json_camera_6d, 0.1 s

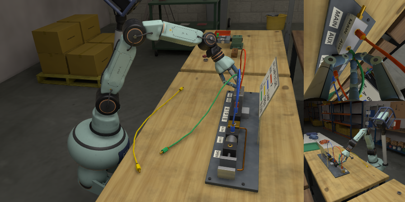R 411 -82 1406, 60 79 10, 70 -46 -55, 8, tips 0 -14 147, 10 4 146, -10 4 146. Base. Camera 706, -8 -89 -46
{"arm": {"position": [0.411, -0.082, 1.406], "rotation": [0.388, -0.404, 0.829, 0.698, -0.458, -0.550], "gripper": 0.008, "thumb": [0.000, -0.014, 0.147], "index": [0.010, 0.004, 0.146], "middle": [-0.010, 0.004, 0.146]}, "base": [0.000, 0.000, 0.000]}

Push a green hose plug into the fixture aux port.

{"arm": {"position": [0.411, -0.077, 1.409], "rotation": [0.388, -0.403, 0.829, 0.698, -0.459, -0.550], "gripper": 0.000, "thumb": [0.000, -0.014, 0.147], "index": [0.001, 0.002, 0.141], "middle": [0.000, 0.002, 0.141]}, "base": [0.000, 0.000, 0.000]}
